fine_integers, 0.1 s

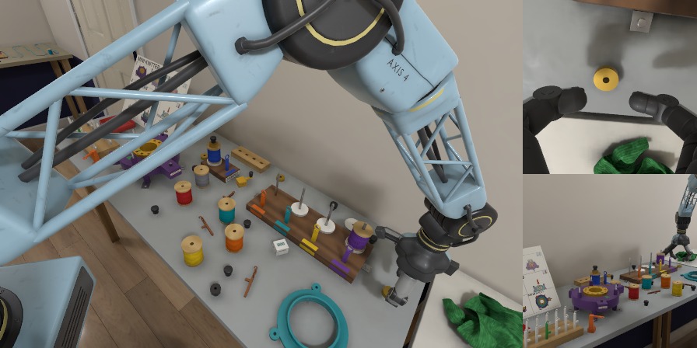R 120 -772 51, 1 -1 -100, 65 -76 1, 44, tips 0 -36 159, 30 125 157, 0 31 159, -30 124 157. Base. Camera -113 -321 645, 75 -22 -63, -22 -97 8
12031,-77162,5081,29387,10810,68,4374,0,-3646,15858,3034,12463,15709,0,3059,15944,-3034,12440,15730,0,0,0

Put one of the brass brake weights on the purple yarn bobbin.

11894,-76900,3452,29340,10939,70,4303,0,-3436,15772,3034,12467,15731,0,3224,16043,-3034,12399,15753,-7,-1,2
